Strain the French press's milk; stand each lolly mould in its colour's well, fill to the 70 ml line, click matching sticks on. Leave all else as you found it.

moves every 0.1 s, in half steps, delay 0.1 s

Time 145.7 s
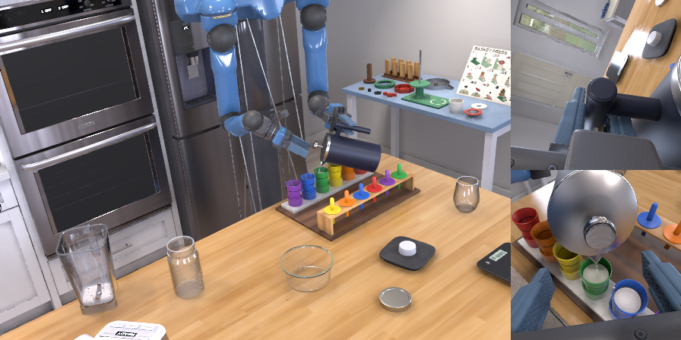C526 R525714709583553481488484402094e450708791 L565693699542512410475597501024e547708829

hold
L500496502500500500500
R500498502 L504498502500500502500
R502498504 L510500505500500506500
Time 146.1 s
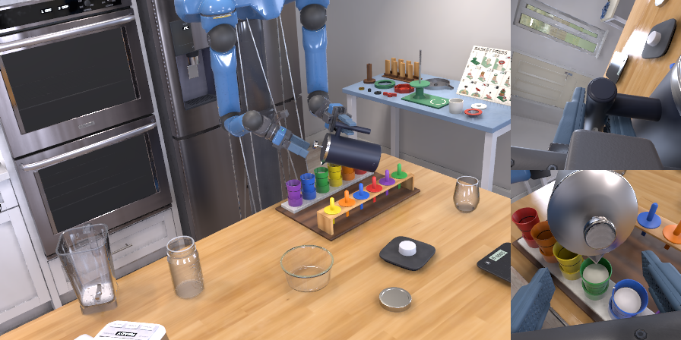C526 R525714709583553481488484402094e450708791 L565693699542512410474597501024e547708829

R507498509 L514502507499500508500
R517498517 L521502510499500508500
R524498524 L529502516500500506500
R530498526 L534498525
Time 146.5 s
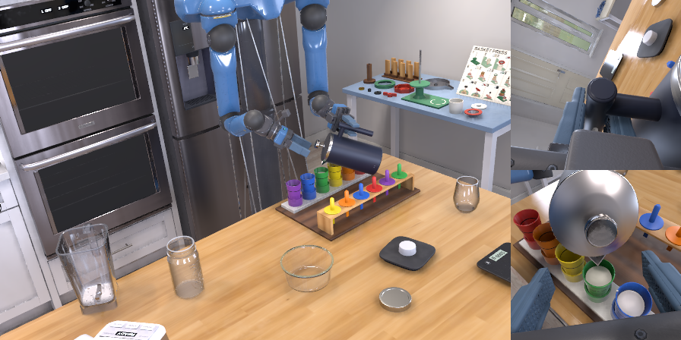C526 R527714710583553481488484402094e449708792 L568695700541515410468595501024e547709830

R534498529 L536496529500498500500
R534498531 L536494531
R530498528 L532492530
R522498522 L522490526498500496500
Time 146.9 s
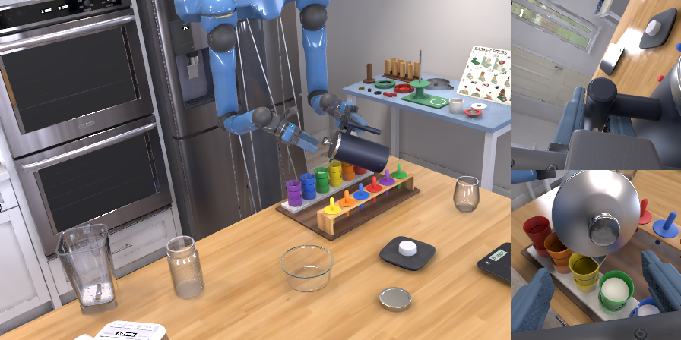C526 R534714716583553481488484402094e447708793 L576695705541516410466594501024e547709835

R515498513 L513486519498500494500
R506498506 L501486512501500492500
L494486506499500490500
L490486503497500492500
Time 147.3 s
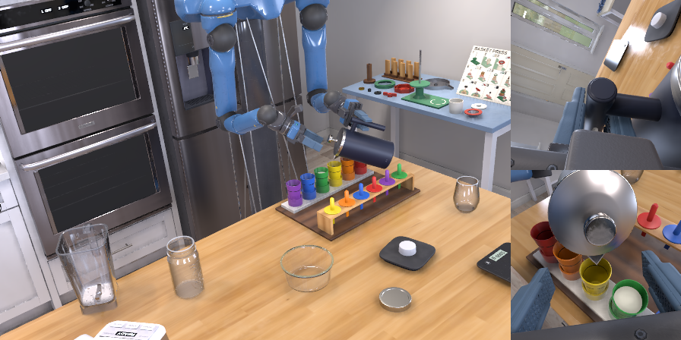C526 R538714719583553481488484402094e446708793 L580694709542514410471596502024e547709838

L490488503498500494500
L492488503500500494500
L494490502
L496492502
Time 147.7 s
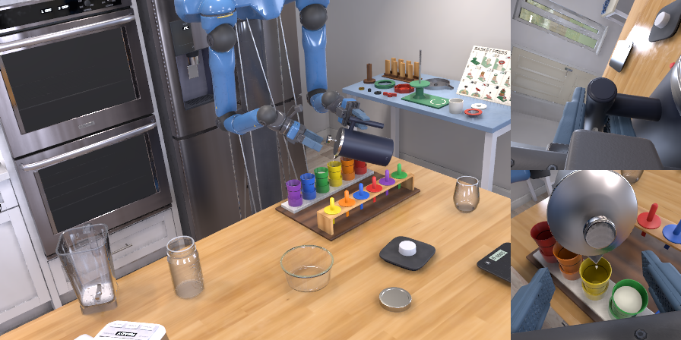C526 R538714719583553481488484402094e446708793 L578693709542512410475597501024e547709839

L496492502498500496500
hold
L494492504
L494492504500500498500
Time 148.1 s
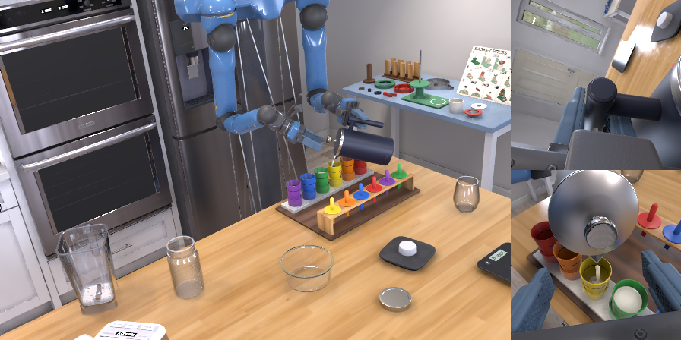C526 R538714719583553481488484402094e446708793 L578693709542511410476597501024e547709839

L494492504498500496500
L496492502498500496500
L496492502500500496500
hold
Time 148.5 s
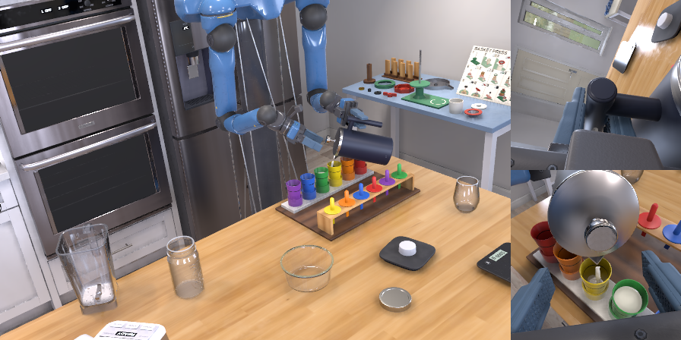C526 R538714719583553481488484402094e446708793 L577692709543510410477597500024e547709839

L498492504
hold
L498492506498498496500
hold
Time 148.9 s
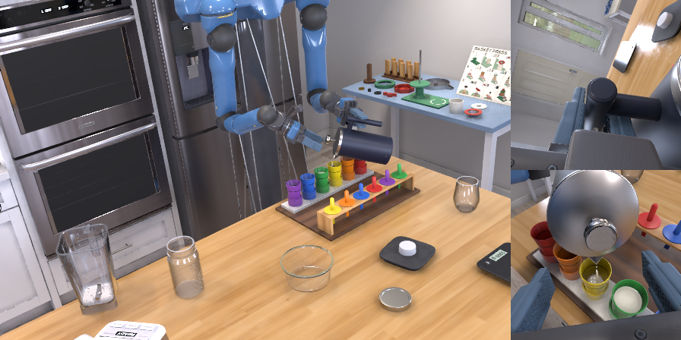C526 R538714719583553481488484402094e446708793 L577692709543510410478597501024e547709839

L496494506500498498500
L498494506500496498500
hold
L498494504498498498500
